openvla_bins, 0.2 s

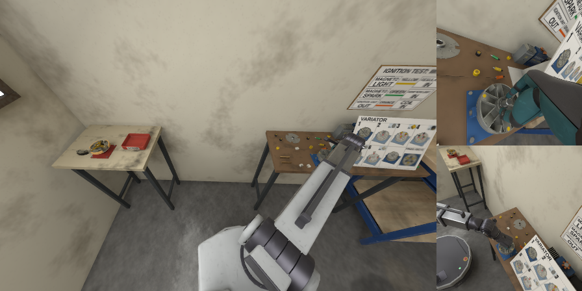R 667 52 864, -1 68 74, 69 -53 49, 8, tips 15 27 122, 16 67 123, 7 33 74, -8 29 68, -17 31 59. Base. Camera 760, 0 -66 -75

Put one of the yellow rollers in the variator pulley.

128 128 128 128 128 128 39 128 127 128 128 129 128 128 128 129 128 128 129 128 128 130 128 128 128
